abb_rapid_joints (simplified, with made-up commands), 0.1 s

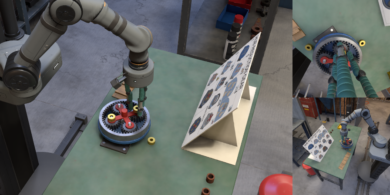R joints 43 -66 27 102 -16 59 -91, 511 44 94, 0 1 -100, 99 16 0, 34. Torso joints 752. Base. Camera 858 -919 1135, -22 68 -70, 94 34 3
MoveAbsJ [42.6,-66.5,27.2,101.7,-15.6,59.5,-91.2], v10, fine, tool0;
g_MoveTo 33.8;
Set_torso [752.0];
Set_base [0.0,0.0,0.0];

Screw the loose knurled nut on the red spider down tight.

MoveAbsJ [42.3,-66.3,27.0,101.9,-15.9,59.6,-120.9], v20, fine, tool0;
Set_base [0.0,0.1,0.0];
